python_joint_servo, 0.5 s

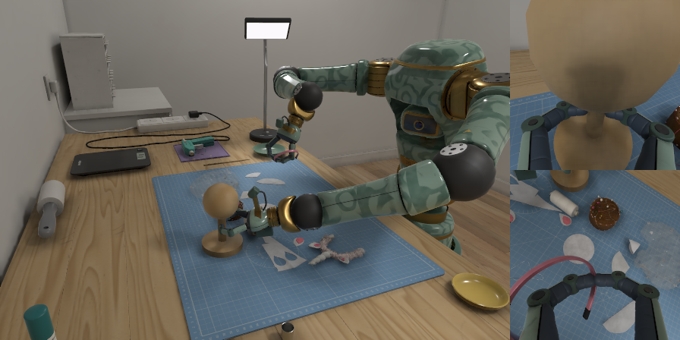R joints 93 40 -88 122 54 -78 140, 442 -49 855, 55 15 -82, 52 -83 19, 0, tips 0 -4 84, 0 4 84. L joints 85 36 -106 79 -38 -24 -142, 612 86 802, 88 -42 -21, -43 -90 0, 11, tips 0 12 84, 0 -10 85. Torso joints 252. Camera 750 656 1160, -32 -86 -39, -94 35 0
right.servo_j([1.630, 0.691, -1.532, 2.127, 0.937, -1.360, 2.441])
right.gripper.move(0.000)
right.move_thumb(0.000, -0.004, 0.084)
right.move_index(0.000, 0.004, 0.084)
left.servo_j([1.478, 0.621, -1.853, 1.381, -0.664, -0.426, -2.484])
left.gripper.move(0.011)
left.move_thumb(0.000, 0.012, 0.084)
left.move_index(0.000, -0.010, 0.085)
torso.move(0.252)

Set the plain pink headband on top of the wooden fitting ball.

right.servo_j([1.620, 0.618, -1.608, 2.051, 1.166, -1.541, 2.468])
right.move_thumb(0.000, 0.008, 0.073)
right.move_index(0.000, -0.015, 0.065)
left.servo_j([1.479, 0.621, -1.853, 1.382, -0.663, -0.426, -2.485])
left.gripper.move(0.000)
left.move_thumb(0.000, -0.002, 0.074)
left.move_index(0.000, 0.011, 0.067)
